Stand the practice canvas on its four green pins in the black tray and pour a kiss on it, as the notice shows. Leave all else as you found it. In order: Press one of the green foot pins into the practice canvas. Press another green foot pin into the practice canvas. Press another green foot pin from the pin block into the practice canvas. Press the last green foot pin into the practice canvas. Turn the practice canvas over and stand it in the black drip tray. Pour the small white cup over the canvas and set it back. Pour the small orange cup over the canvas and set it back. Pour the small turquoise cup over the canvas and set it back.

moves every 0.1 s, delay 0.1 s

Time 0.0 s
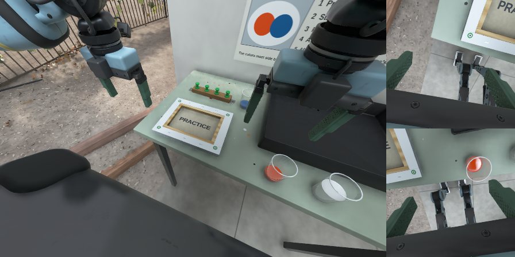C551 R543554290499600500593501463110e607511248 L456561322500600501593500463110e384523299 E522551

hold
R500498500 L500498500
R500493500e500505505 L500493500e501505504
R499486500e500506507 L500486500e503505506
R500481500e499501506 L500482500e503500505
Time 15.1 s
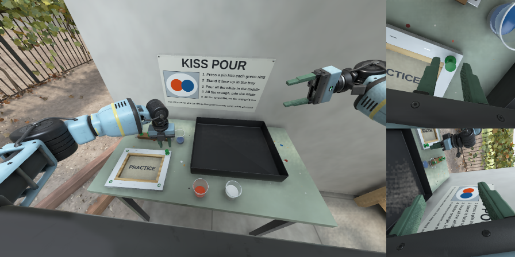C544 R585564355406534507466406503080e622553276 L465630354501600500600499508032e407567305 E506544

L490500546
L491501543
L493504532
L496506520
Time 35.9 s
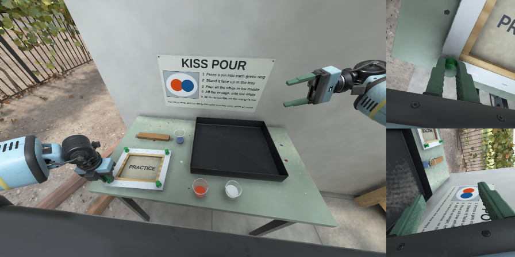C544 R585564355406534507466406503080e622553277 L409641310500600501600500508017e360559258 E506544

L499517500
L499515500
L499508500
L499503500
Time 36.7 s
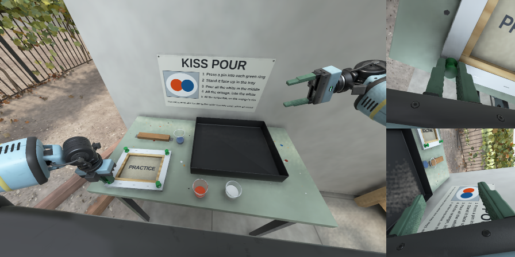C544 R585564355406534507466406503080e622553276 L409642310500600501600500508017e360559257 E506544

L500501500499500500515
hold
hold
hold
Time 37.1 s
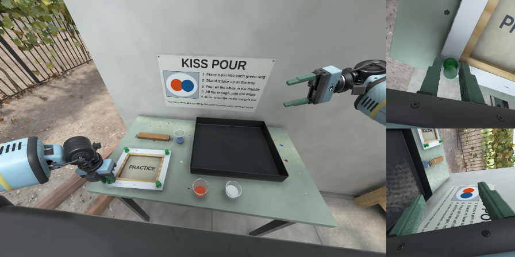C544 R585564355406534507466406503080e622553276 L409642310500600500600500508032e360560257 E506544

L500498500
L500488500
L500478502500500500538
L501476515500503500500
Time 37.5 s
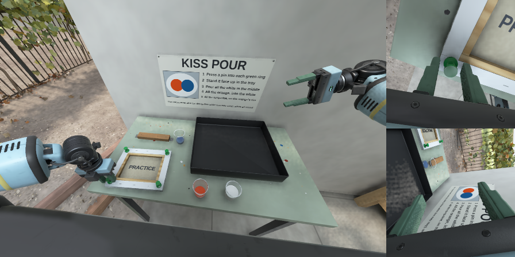C544 R585564355406534507466406503080e622553276 L409638310500600500600500508032e359558256 E506544

L503480530500506500500
L504489540500508500500e512502527
L504499543500509500500e515504530
L503508531500507500500
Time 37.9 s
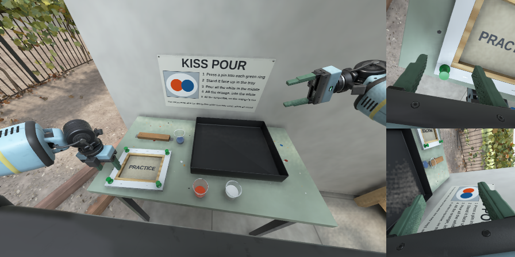C544 R585564355406534507466406503080e622553276 L410631324500600500600500499070e364559267 E506544

L502514515500504500500
L500510505
hold
hold
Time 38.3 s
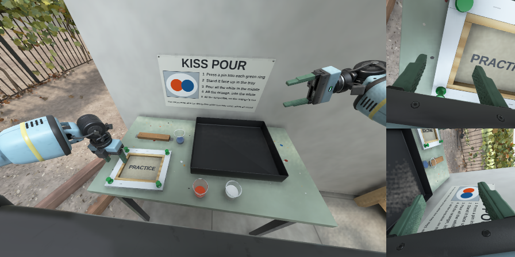C544 R585564355406534507466406503080e622553276 L411635330500600500600500493070e366561271 E506544

hold
L500512500
L500524500
L500527500
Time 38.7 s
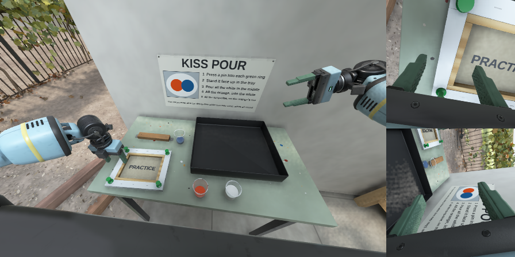C544 R585564355406534507466406503080e622553276 L411639330500600500600500493070e367563271 E506544

L500522500
L500513499
L500504500
hold
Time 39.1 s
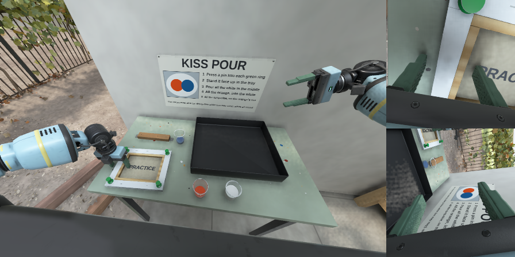C544 R585564355406534507466406503080e622553276 L411647330500600500600500493070e368565272 E506544

L500500500500500500460
L500500500500500500460
L500500500500500500460
L500500500500500500460
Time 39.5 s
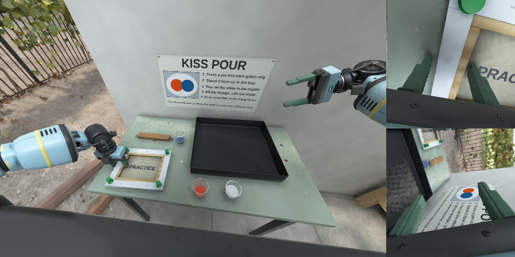C544 R585564355406534507466406503080e622553276 L411647330500600500600500493041e368565272 E506544

L500500500500500500490
L500500500500500500490
L500500500500500500490
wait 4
L500486500
L500470500
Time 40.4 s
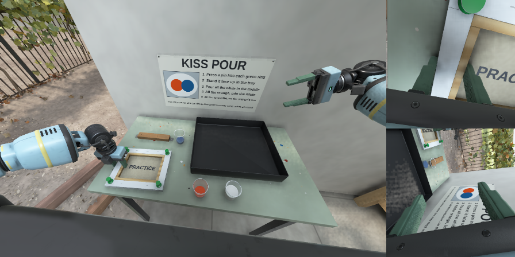C544 R585564355406534507466406503080e622553276 L411645330500600500600500493039e368565272 E506544

L501457501
L502450500
L511449504500500498500
L523456508500500497500e506488512
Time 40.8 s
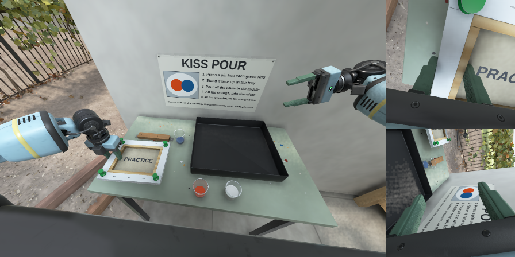C544 R585564355406534507466406503080e622553276 L413624331501600500600499493039e366559270 E506544

L537469513499500496500e514493524
L546480517499500495500e521499530
L550487518499500494500e525502532
L551488518500500493500
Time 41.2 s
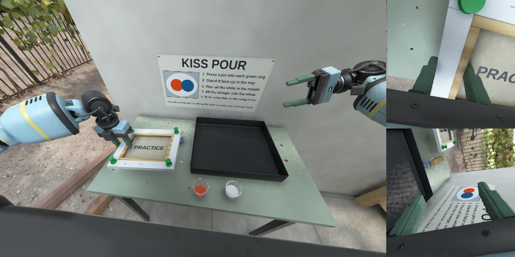C544 R585564355406534507466406503080e622553276 L432613338507600499600493494039e374557283 E506544

L551490518500500494500
L552488518500501494500
L552489518500501493500
R499501500 L551490518500500493500
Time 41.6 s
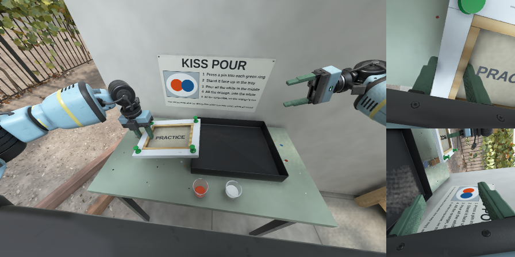C544 R585564355406534507466406503080e622553276 L455609346516599498598484493039e388558295 E506544

R490503502 L551488518500500494500
R481506503 L551488518500500494500
R475508504 L551489518500500493500
R474508504 L551489518500500493500
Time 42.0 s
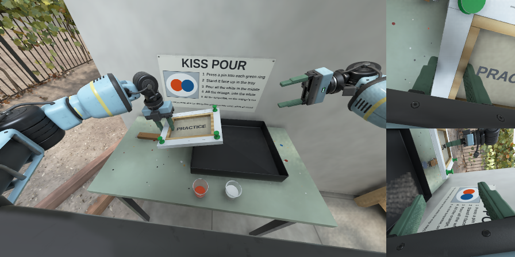C544 R578566356406534507466406503080e621555276 L477604354525597498597475494039e405558305 E506544

R472508504 L551488518500501494500
R473508504 L548489517500501494500
R476508504e497501502 L539491514500500495500
R481506503e498500502 L527493510501500496500
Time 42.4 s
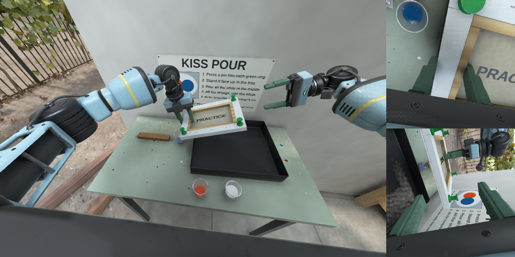C544 R566570358406534507466406503080e620556277 L498600361532595497594468493039e424557311 E506544

R490502501e498501501 L514496505e511495502
R497501500
R500500500
hold
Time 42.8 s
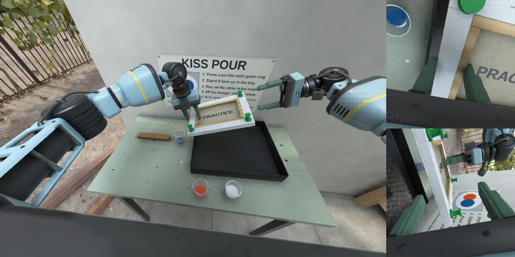C544 R564571358406534507466406503080e619557278 L501599363533594498594466493039e427556312 E506544

hold
hold
R493510500500500500470
R486521501
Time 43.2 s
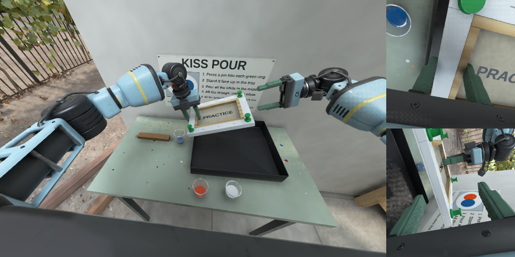C544 R562572358406534507466406503072e619558278 L501599363533594498594466493039e427555312 E506544

R479525502 L500500500499500499500
R476521502
R476516502 L500499500500500499500
R480510502
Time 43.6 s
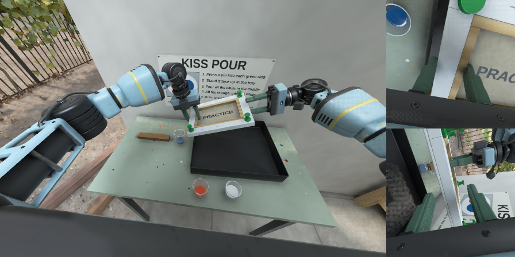C544 R553582359406534507466406503050e617563280 L501599363534594497594466493039e427556311 E506544

R488504500
hold
R501500500
R500500500500500500460
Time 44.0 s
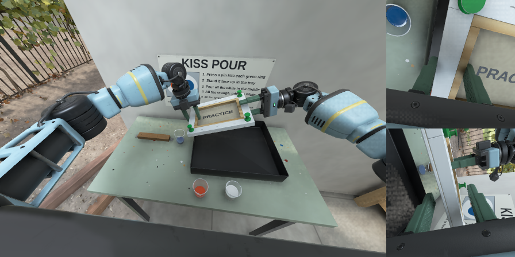C544 R550583359406534507466406503050e616563280 L501599363534594497594466493039e427556311 E506544

R500500500500500500460
R500500500500500500460
R500500500500500500470
hold
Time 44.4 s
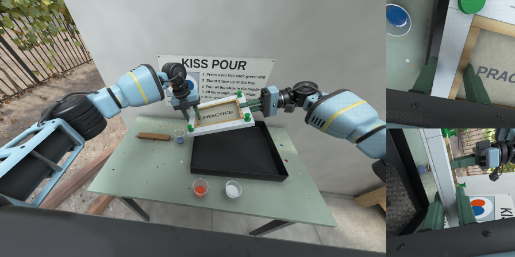C544 R550583359406534507466406503018e616563280 L501599363534594497594466493039e427556311 E506544

R500500500
hold
hold
L500500500500500500527
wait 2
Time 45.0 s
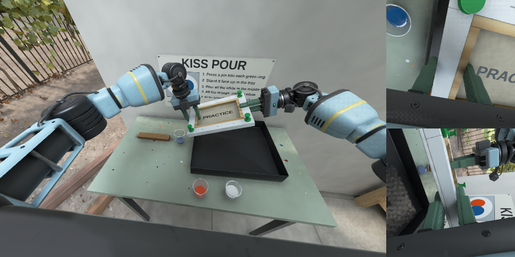C544 R550583359407535507465406503018e616563280 L501599363534594498594466493062e427556311 E506544

hold
hold
L500500500
L497493500
L493480500
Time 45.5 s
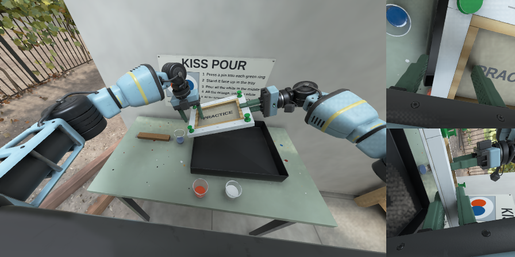C544 R550583359407535507465406503018e616563280 L501599363534594497594466493066e427555311 E506544

L481476502
L464482503
L452491502
L449500500500501499500
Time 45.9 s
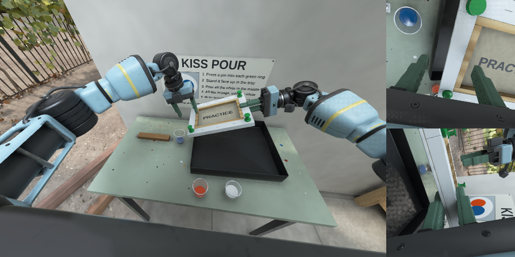C544 R550583359407535507465406503018e615563280 L490590364534594498594466493066e416552310 E506544

L454507488501503498519
L465510471503506498500
R500499500497502501500 L478510458504508497500
R500499499491504501500 L489510450504510496500
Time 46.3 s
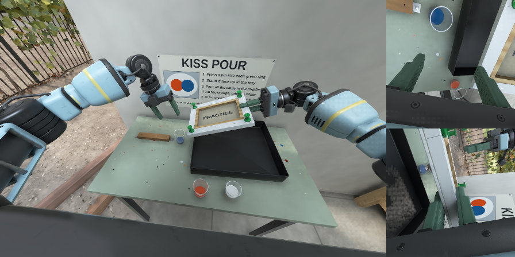C544 R550583359407535507465406503018e616563280 L472593355536593499592464486085e396557301 E506544

R501499500482507502500 L497510447506511496500
R501499500472510503500 L502511447507513496500
R500500500465513503500 L508513451509516495500e476507479
R500500500459515504500 L516516456513519493500
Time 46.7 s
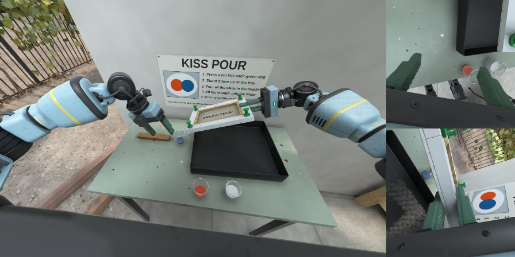C544 R550583359407535507470413539018e616561280 L471598333542591502585461465085e382561290 E506544

R500499500455516504500 L524519461516521493500
R500500500453517504500 L528520466517523493500
R500500500452518504500e501489501 L530520468518524492500
R501501500452517505500 L531520468518523492500
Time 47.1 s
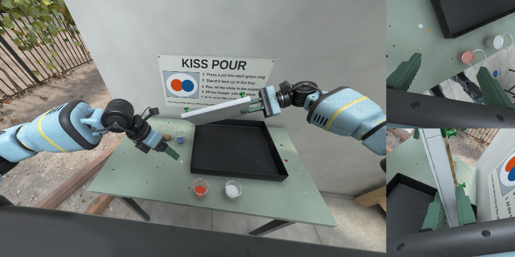C544 R550583359407535507492458591018e617557280 L482606316553585508564467431085e380568287 E506544

R501501500453517505500 L530519468518523492500
R503504500452517504500 L529519469517523492500
R505506499452517504500 L525520474516520493500
R507510499453517504500 L519522483515516494500
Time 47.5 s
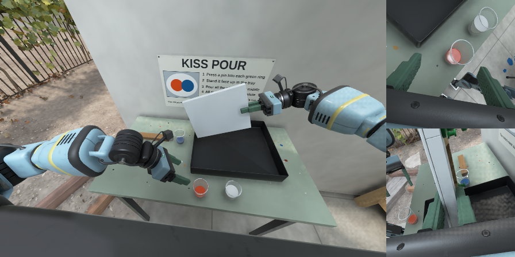C544 R551585359406535507518530594018e616554281 L495615303565575509532484407085e383577286 E506544

R510515499454517504500 L513522491512512495500
R513520499456516504500 L508520497509508497500e502506500
R516524499459515504500e498503502 L504514501505505498500e501499502
R517527499463514503500 L501505501502502499500
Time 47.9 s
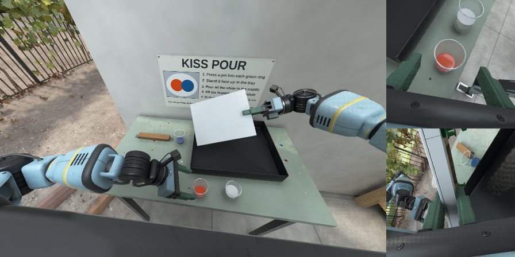C544 R556592359406534507534582546018e616554281 L500624299571570510515499401085e385581285 E506544

R518528499469511503500
R519530499476508502500
R517529499484506502500
R513528499
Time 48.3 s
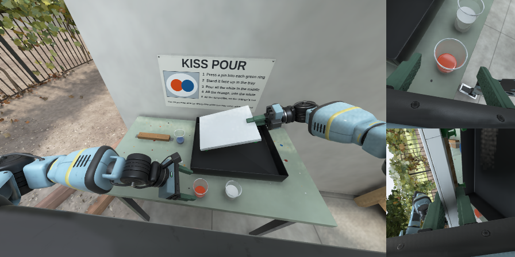C544 R565607358406535507535594499018e614560282 L500624299571569510514500401085e384581285 E506544

R508525499
R502519500
R500512501500500500500
R499506500
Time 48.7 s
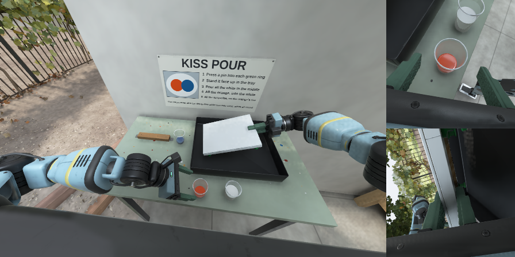C544 R567615358406535507534594497018e610566284 L500624299571569510514500401085e384581285 E506544

hold
hold
hold
R500507500
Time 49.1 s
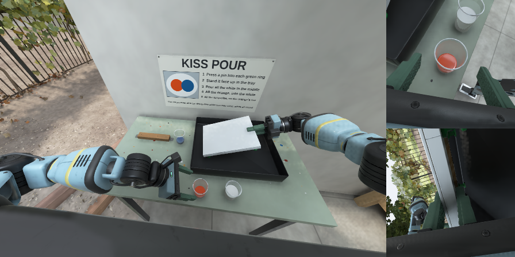C544 R567616358407535507535594498018e610567284 L500624299571569510514500401085e384581285 E506544

R500514500
R500517500
R500514501500500501516
R500509500 L500500500
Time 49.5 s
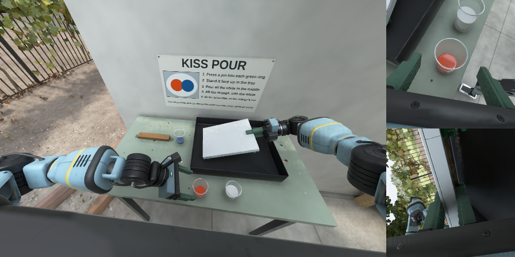C544 R567623358406535507535594497020e605572285 L500624299571569510514500401085e384581285 E506544

hold
hold
hold
R501501500500500499500
R502503500500500498509
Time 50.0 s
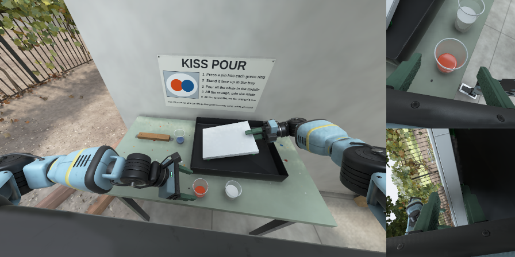C544 R567624358407535507535594497034e604573286 L500625299571569510514500401085e385581285 E506544

R503504500500500497500
R503506500500500496512
R502506500500500495500
R502507500500500494511
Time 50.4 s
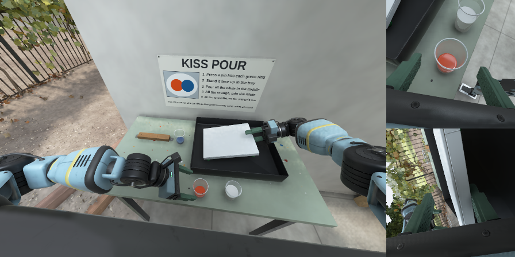C544 R568626358409540507540592497053e605572286 L500625299571569510514500401085e384581285 E506544

R502507500500501495500
R502508500499501495511
R501508500499500495500
R500507500500500495511
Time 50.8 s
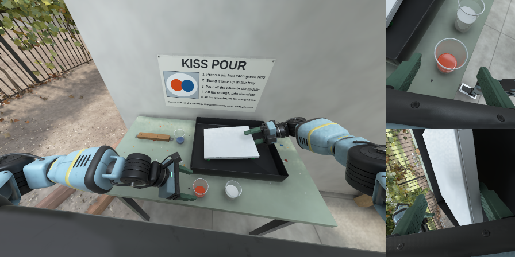C544 R569630358412547507547588496075e605571286 L500624299571569510514500401085e384581285 E506544

R499508500500500495500
R500508500500500495511
R498507500499500495500
R499506501499500496512
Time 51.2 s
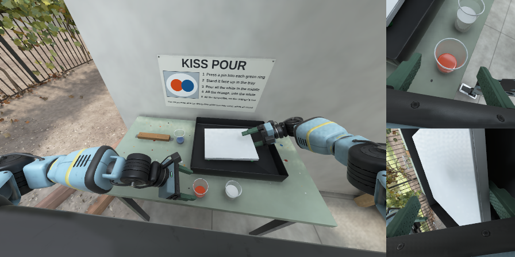C544 R568633358416554507554584496098e606569286 L500624299571569510514500401085e384581285 E506544

R498506500500500497500
R499506500500500497500
R500503500
R500501500500500499500
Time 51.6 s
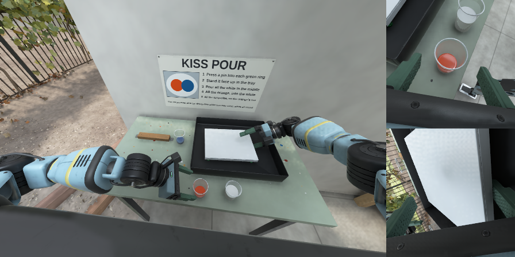C544 R568635358418557506557582496110e605569286 L500624299571569510514500401085e384581285 E506544

hold
hold
hold
R505500500
R512498499
